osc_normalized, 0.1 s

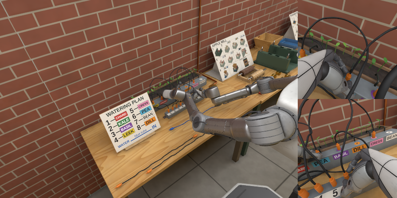R 783 -51 44, 38 63 -68, 84 -54 -3, 11, tips 16 31 122, 18 69 123, 7 48 73, -11 45 65. L 903 32 87, 43 -62 -65, -80 -59 4, 11, tips 16 -31 122, 18 -71 123, 7 -46 77, -11 -43 69. Base. Camera -105 800 1003, 70 -39 -60, -56 -82 -12

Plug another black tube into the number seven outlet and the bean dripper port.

[-0.006, -0.007, 0.006, 0.000, 0.000, 0.000, 0.79, 0.000, 0.000, 0.000, 0.000, 0.000, 0.000, 0.000, 0.000, 0.012, 0.000, -0.001, 0.010, -0.016, 0.020, 0.016, 0.000, 0.000, 0.000, 0.78, 0.000, 0.000, 0.000, 0.000, 0.000, 0.000, 0.000, 0.000, 0.000, 0.000, 0.000, 0.000, 0.000, 0.000, 0.000]
